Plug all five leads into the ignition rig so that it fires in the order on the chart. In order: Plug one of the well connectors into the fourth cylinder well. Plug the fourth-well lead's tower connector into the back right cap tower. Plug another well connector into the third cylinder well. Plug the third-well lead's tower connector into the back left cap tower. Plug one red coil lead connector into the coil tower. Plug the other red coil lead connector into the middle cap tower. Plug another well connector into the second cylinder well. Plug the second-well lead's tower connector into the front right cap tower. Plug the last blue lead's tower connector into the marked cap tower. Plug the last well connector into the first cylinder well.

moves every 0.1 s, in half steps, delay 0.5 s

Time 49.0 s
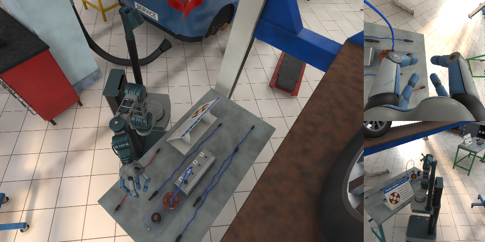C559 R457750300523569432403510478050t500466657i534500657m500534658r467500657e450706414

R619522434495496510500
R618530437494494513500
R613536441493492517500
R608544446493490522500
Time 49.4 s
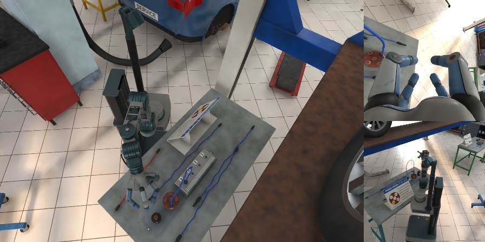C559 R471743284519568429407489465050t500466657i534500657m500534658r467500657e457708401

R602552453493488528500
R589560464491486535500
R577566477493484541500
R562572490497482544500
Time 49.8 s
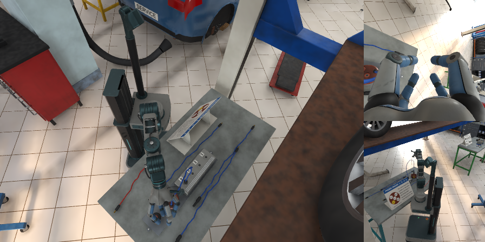C559 R498748268516568428411478460050t500466657i534500657m500534658r467500657e476714384

R552578503498482547500
R542580517500484549500
R534580528504484547500
R523580541509484548500
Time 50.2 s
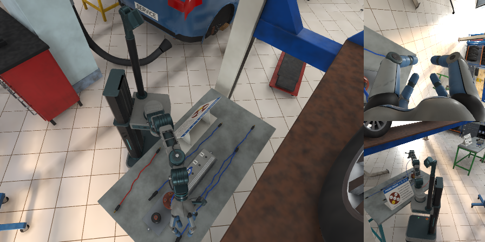C559 R516757260510568427420461454050t500466657i534500657m500534658r467500657e489721376

R517580547511486547500
R517578553512486547500
R517578560516486543500e548522508
R517578564517488541500e546526509
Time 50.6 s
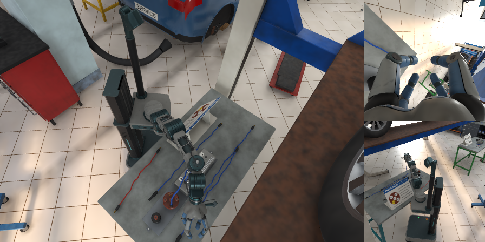C559 R527773260497568427444438445050t500466657i534500657m500534658r467500657e503728373

R515576567519488540500
R519576572520488539500
R521574575522490537500
R517570577520490533500
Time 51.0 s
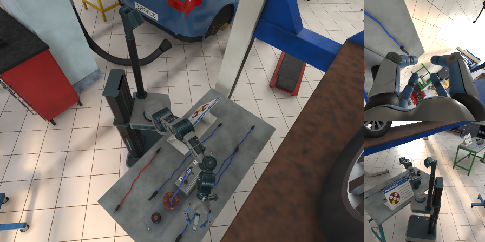C559 R531790269482570431474429435050t500466657i534500657m500534658r467500657e514732375

R517566577519492529500
R517556570514494522500
R520546561510496516500
R519534546
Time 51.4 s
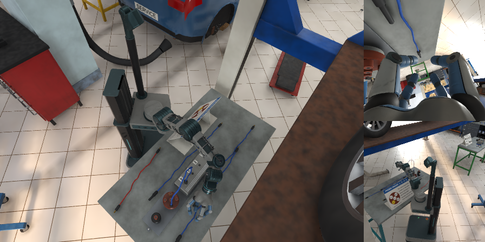C559 R534806283468571437502434425050t500466657i534500657m500534658r467500657e524737378

R517522534503500501500
R509512520
hold
R500500500
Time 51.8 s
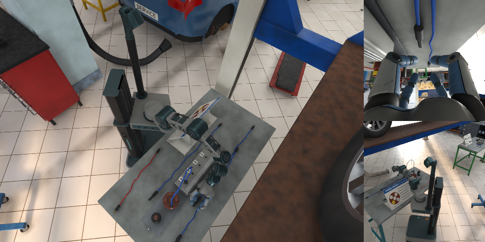C559 R538820299457571444520447418050t500466657i534500657m500534658r467500657e534743383

hold
R500502500
R504510505501500502500
R510520509
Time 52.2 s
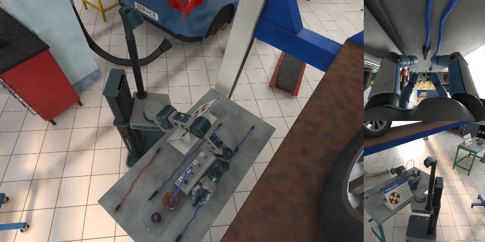C559 R541825307455571445522450417050t500466657i534500657m500534658r467500657e538744386

R509528507
R503530503
R500528500
R500522500
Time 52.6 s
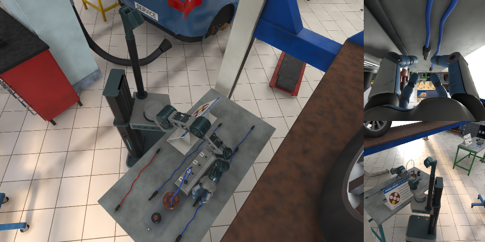C559 R541826307455571446522450416050t500466657i534500657m500534658r467500657e538744386

R501512502
R500506500
Rt500499501
R500504500i502500501
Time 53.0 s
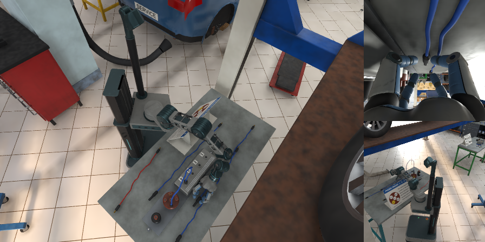C559 R542831308454570446522450416050t500466657i534500657m500534658r467500657e540748386

Rt500504501i496500501m500494500r505500500
R502506499t500511501i490500501m500488500r511500501
R501508497t500511500i489500500m500488500r511500500
R501506497t500501500i499500500m500498500r502500500
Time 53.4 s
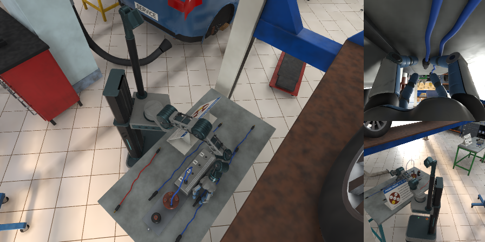C559 R542834308454570446522450416048t500467657i532500657m500534658r467500657e541749386

R502504499t500509496i487500494m500486494r513500494
R502504499t500514493i479500489m500478488r521500489
R502504499t500512495i482500492m500482492r518500492
R500502500t500505498i491500496m500493497r507500497
Rt500501500i497500499m500503502r497500502
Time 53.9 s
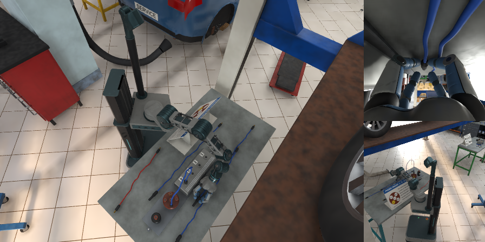C559 R543835308454571446522450416030t500476658i524500657m500525658r475500658e541750386

Rt500500501i500500501m500505503r495500503
hold
Ri498500500m500502501r498500501
hold
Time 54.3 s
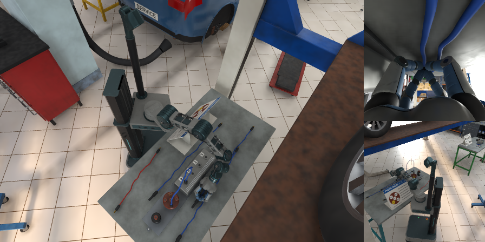C559 R543835307454571446522450416007t500484654i515500653m500510651r489500651e541751386

hold
R499498498t500498500i502500500m500504501r496500501
R499494498t500490501i511500502m500513503r488500503
R500490500t500485501i517500502m500518503r483500503
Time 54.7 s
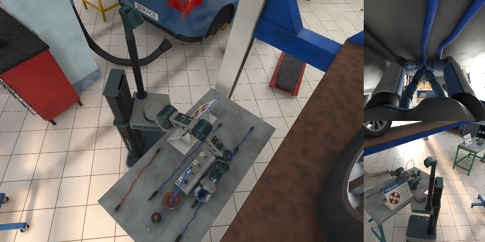C559 R543835308454570446522450416013t500482656i516500655m500514654r485500654e541751386

R498490501499500498500t500487501m500515502r485500502
R500492500t500492501r491500501
R497492499t500495500
R497494497t500497500
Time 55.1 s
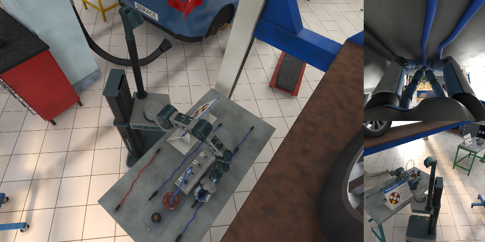C559 R543835307454571446523450416017t500481656i517500655m500517655r483500655e541751386

R494494494t500499500i501500500
R490496491t500501500
R487496488
R485494486
